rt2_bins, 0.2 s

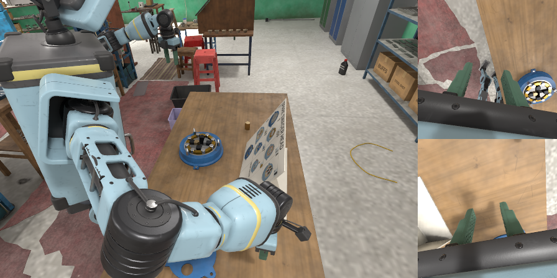R 303 -566 92, 0 0 -100, -70 -72 0, 42. L 460 378 318, -1 0 -100, 38 -93 0, 50. Base. Camera 41 -794 745, 36 70 -62, 87 -50 -6

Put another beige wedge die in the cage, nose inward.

0 132 102 125 128 128 128 157 128 128 128 128 128 128 139 128 128 128
